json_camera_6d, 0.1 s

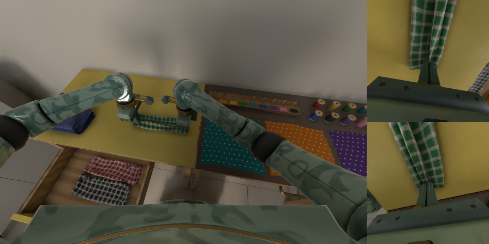R 9 17 603, 0 53 85, 21 -83 51, 2. L -208 -8 620, 0 52 85, -20 83 -51, 2. Base. Head 0 58. Camera 1307, 0 -53 -85
{"right": {"position": [0.009, 0.017, 0.603], "rotation": [-0.977, -0.181, 0.110, 0.212, -0.831, 0.515], "gripper": 0.002}, "left": {"position": [-0.208, -0.008, 0.620], "rotation": [0.979, 0.174, -0.108, -0.204, 0.833, -0.513], "gripper": 0.002}, "base": [0.000, 0.000, 0.000], "head": [-0.001, 1.011]}

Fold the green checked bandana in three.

{"right": {"position": [0.009, 0.014, 0.602], "rotation": [-0.977, -0.180, 0.111, 0.212, -0.831, 0.514], "gripper": 0.015}, "left": {"position": [-0.208, -0.010, 0.619], "rotation": [0.979, 0.174, -0.107, -0.204, 0.833, -0.514], "gripper": 0.015}, "base": [0.000, 0.000, 0.000], "head": [-0.001, 1.011]}
